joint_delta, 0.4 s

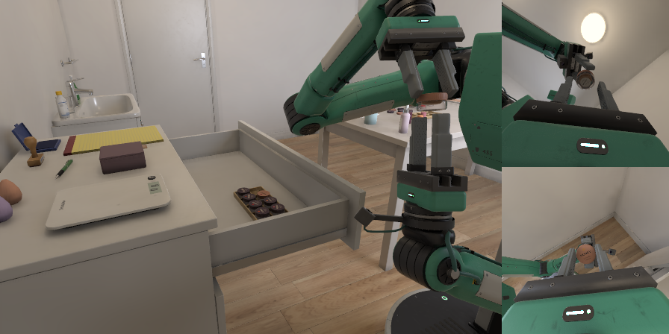R joints 74 21 -40 123 -102 93 22, 477 16 388, 29 66 -69, 92 -39 1, 38. L joints 15 -9 -16 102 -25 66 -162, 484 28 338, -14 -28 95, 40 86 31, 50. Torso joints 527. Camera 898 341 461, -35 -86 -38, -92 39 -3

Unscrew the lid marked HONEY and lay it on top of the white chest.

R500500500500500500500490 L510509484516512471490500
